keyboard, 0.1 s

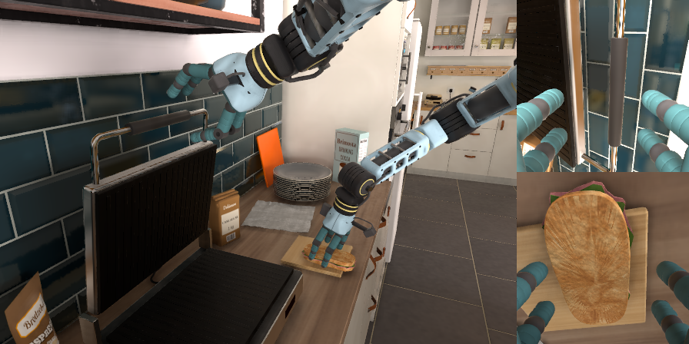R 179 494 833, -24 96 16, -55 0 -83, 86, tips 19 -52 131, 19 51 131, -19 50 131, -19 -50 131. L -106 87 577, -79 49 37, -44 -87 20, 61, tips 19 39 131, 19 -39 131, -19 -39 131, -19 38 131. Camera 540, 0 31 95, 100 1 0

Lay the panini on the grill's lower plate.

R> d1 f1 k1 l1 x2 thumb 0 1 0 index 0 -2 0 middle 0 -2 0 ring 0 2 0
